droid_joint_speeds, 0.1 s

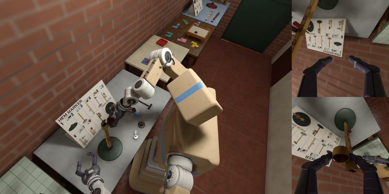R joints 138 -13 -104 85 -61 20 81, 407 70 367, 42 19 -89, -41 91 0, 37, tips 0 -26 145, 0 28 146. L joints 32 74 -30 121 -35 -6 9, 476 278 275, 69 -57 -45, 49 82 -28, 42, tips 0 29 146, 0 -29 146. Torso joints 504. Base. Camera 203 425 1121, 6 -60 -79, -96 -24 11

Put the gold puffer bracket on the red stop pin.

[-0.05, -0.01, -0.01, 0.04, 0.01, -0.07, 0.04, 0.82, 0.000, 0.000, 0.000, 0.000, 0.000, 0.000, 0.00, 0.00, 0.00, 0.00, 0.00, 0.00, 0.00, 0.66, 0.000, 0.000, 0.000, 0.000, 0.000, 0.000, 0.000, 0.000, 0.000, 0.00]
